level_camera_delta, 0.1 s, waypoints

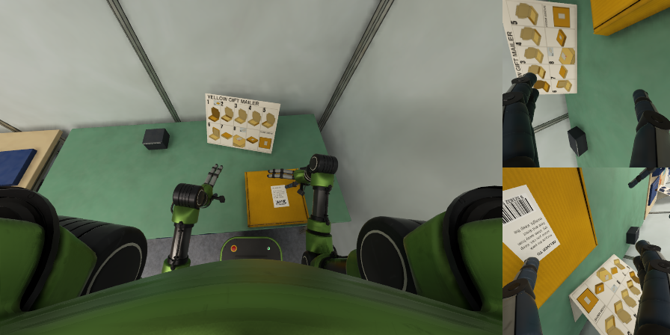R 133 723 315, -75 64 15, -63 -77 12, 126, tips 0 -76 145, 12 74 147, -12 74 147. L -156 698 297, 23 61 76, -18 79 -58, 126, tips 0 75 146, 12 -74 147, -12 -74 147. Base. Head 0 62. Camera 893, 0 88 47, 100 0 0

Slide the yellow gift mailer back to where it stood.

R524492500500500500500t500500500i500500500m500500500 L486497502500500500500t500501499i500500500m500500500 B500500500 E503500
